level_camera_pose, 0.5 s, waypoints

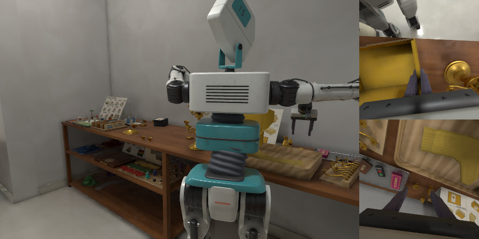R 730 323 1364, 21 86 47, -91 -1 41, 76. L 266 344 1408, 1 100 3, -87 0 49, 9. Base. Camera 483, 0 17 99, 100 0 0
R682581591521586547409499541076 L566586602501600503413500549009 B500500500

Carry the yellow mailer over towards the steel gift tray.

R709593594529585544417500555073 L586588609502600503408500540000
